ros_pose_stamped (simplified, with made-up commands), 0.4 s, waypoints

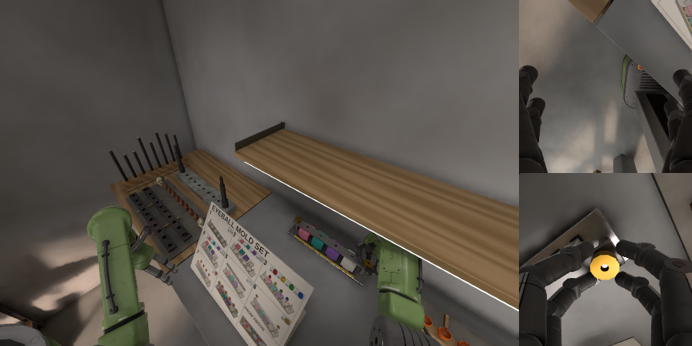R 486 -364 85, 0 0 -100, -95 -31 0, 20, tips 18 -18 146, 18 18 146, -18 18 146, -18 -18 146. L 369 379 137, 0 0 -100, 0 -100 0, 126, tips 18 74 147, 18 -74 147, -18 -74 147, -18 74 147. Base. Camera 120 6 743, 80 6 -59, 7 -100 0
right_pose: {position: {x: 0.4855, y: -0.3644, z: 0.0853}, orientation: {x: -0.808, y: 0.589, z: 0.000, w: 0.000}}
right_gripper: {position: 0.0199}
right_thumb: {thumb_x: 0.0183, thumb_y: -0.0180, thumb_z: 0.1465}
right_index: {index_x: 0.0184, index_y: 0.0179, index_z: 0.1464}
right_middle: {middle_x: -0.0184, middle_y: 0.0176, middle_z: 0.1463}
right_ring: {ring_x: -0.0184, ring_y: -0.0178, ring_z: 0.1462}
left_pose: {position: {x: 0.3694, y: 0.3794, z: 0.1366}, orientation: {x: 1.000, y: 0.000, z: 0.000, w: 0.000}}
left_gripper: {position: 0.1261}
left_thumb: {thumb_x: 0.0184, thumb_y: 0.0740, thumb_z: 0.1466}
left_index: {index_x: 0.0184, index_y: -0.0741, index_z: 0.1465}
left_middle: {middle_x: -0.0184, middle_y: -0.0741, middle_z: 0.1465}
left_ring: {ring_x: -0.0184, ring_y: 0.0741, ring_z: 0.1465}
base: {forward: 0.0000, left: 0.0000, turn_left: 0.000}

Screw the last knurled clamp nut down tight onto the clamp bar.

right_pose: {position: {x: 0.4857, y: -0.3646, z: 0.0851}, orientation: {x: -0.976, y: 0.217, z: 0.001, w: 0.000}}
right_gripper: {position: 0.0124}
right_thumb: {thumb_x: 0.0183, thumb_y: -0.0130, thumb_z: 0.1465}
right_index: {index_x: 0.0184, index_y: 0.0129, index_z: 0.1464}
right_middle: {middle_x: -0.0184, middle_y: 0.0136, middle_z: 0.1463}
right_ring: {ring_x: -0.0184, ring_y: -0.0138, ring_z: 0.1462}
left_pose: {position: {x: 0.3695, y: 0.3795, z: 0.1365}, orientation: {x: 1.000, y: 0.000, z: 0.000, w: 0.000}}
base: {forward: 0.0001, left: -0.0001, turn_left: 0.000}
